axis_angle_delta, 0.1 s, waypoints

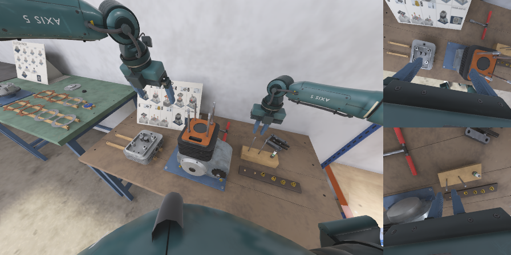R 475 -356 185, 0 -1 -100, -45 -89 1, 20. L 513 59 364, 28 -15 -95, -47 -88 0, 110. Base. Head -7 43. Camera 111 -10 583, 73 -9 -68, -13 -99 0

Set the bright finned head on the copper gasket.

right position: 0.0 0.0 0.0; rotation: -0.49 0.87 -0.09 0.1
left position: 1.9 3.9 -4.8; rotation: 0.49 0.87 0.00 5.4
base: 0.1 0.0 0.0
head: 0.2 0.0
